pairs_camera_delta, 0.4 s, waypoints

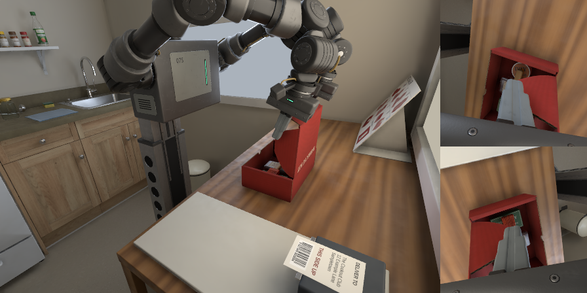R 156 -34 595, -23 78 58, -78 -50 38, 0. L 296 -121 770, -23 79 57, 79 50 -37, 0. Base. Camera 431, -5 -91 -42

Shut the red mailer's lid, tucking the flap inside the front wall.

R: position x=-16 y=+7 z=+19 rotation rx=-5.7 ry=+3.0 rz=-7.4 grip=+1 | L: position x=-19 y=+9 z=+14 rotation rx=-5.4 ry=+4.1 rz=-7.1 grip=+1 | base forward=+0 left=+0 turn_left=+0.0
